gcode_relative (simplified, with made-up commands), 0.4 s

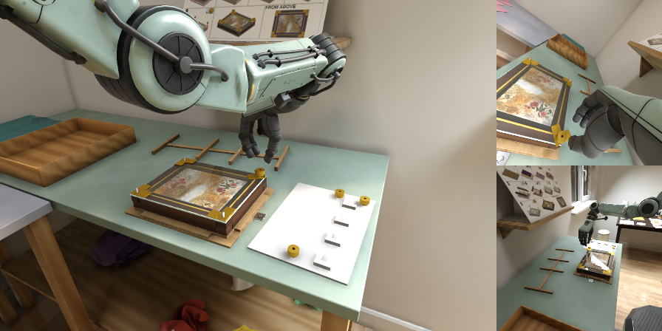R 660 229 102, -1 5 -100, -15 99 5, 27, tips 19 33 149, 30 80 150, 8 79 150, -13 49 79. Base. Camera 242 -281 411, 53 71 -46, 79 -61 -3

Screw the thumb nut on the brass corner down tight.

G91 G1 X23.2 Y24.2 Z-0.3 A4.8 B0.5 C-19.2 S27.1
